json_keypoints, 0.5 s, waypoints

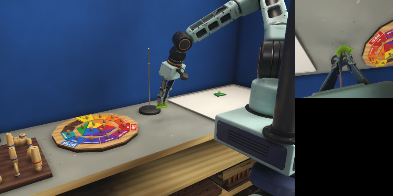R 520 43 103, 35 9 -93, -23 97 1, 12. Base. Camera -353 677 448, 81 -51 -30, -54 -84 -2
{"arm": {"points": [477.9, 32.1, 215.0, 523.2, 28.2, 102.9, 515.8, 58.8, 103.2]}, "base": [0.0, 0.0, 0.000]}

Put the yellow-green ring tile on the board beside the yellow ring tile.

{"arm": {"points": [552.1, 212.3, 214.2, 595.4, 204.6, 102.1, 594.9, 224.6, 102.3]}}
